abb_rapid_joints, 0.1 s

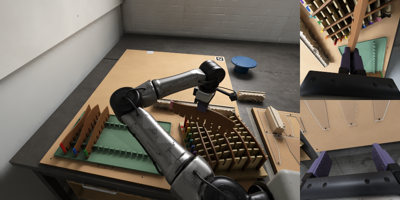R joints 82 76 -69 128 97 -102 52, 379 -359 220, 0 0 -100, 0 -100 0, 94. L joints 98 54 -83 117 -80 100 -50, 450 248 255, 0 1 -100, -91 41 0, 6. Torso joints 243. Camera -130 357 756, 75 16 -64, 20 -98 -1
T_ROB_R: MoveAbsJ [82.0,76.1,-68.9,127.7,96.7,-101.7,51.9], vmax, fine, tool0;
T_ROB_R: g_MoveTo 94.0;
T_ROB_L: MoveAbsJ [98.1,54.2,-83.2,116.7,-79.7,100.1,-50.4], vmax, fine, tool0;
T_ROB_L: g_MoveTo 5.7;
Set_torso [243.1];

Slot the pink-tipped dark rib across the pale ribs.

T_ROB_R: MoveAbsJ [82.2,76.1,-68.7,127.6,97.0,-102.0,51.9], vmax, fine, tool0;
T_ROB_L: MoveAbsJ [97.9,44.5,-82.7,114.7,-79.6,99.1,-59.1], vmax, fine, tool0;
T_ROB_L: g_MoveTo 0.0;
Set_torso [240.4];
